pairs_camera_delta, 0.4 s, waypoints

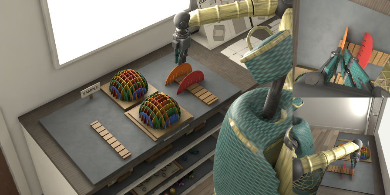R 177 -195 1949, 2 74 67, 64 51 -58, 10. Base. Camera 2063, 0 -74 -67

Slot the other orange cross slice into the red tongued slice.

position x=+0 y=+13 z=+13 rotation rx=+0.0 ry=-0.2 rz=+0.1 | base forward=+0 left=+0 turn_left=+0.0
